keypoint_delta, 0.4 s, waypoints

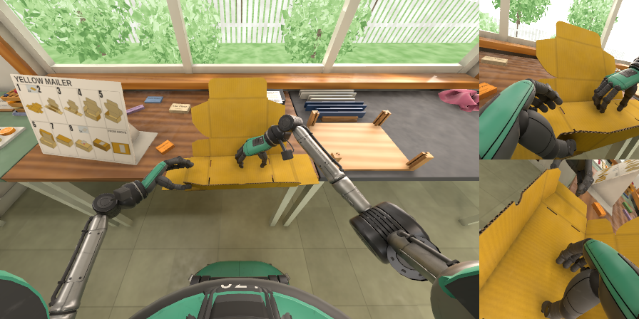R 47 503 369, -1 100 1, -100 -1 4, 64, tips 15 6 124, 21 85 125, 4 86 125, -13 86 122, -27 87 110. L -173 459 293, 82 53 20, 4 29 -96, 60, tips 15 -9 124, 21 -84 125, 4 -85 125, -12 -86 122, -27 -88 109. Base. Head 0 45. Camera 1300, 0 79 62, 100 0 0

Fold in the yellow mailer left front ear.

R501514500511499498498502499t500499500i500504500m500502500r500500500l499503499 L531497564499493467499522482t500502500i500498500m500500500r500500500l500500500
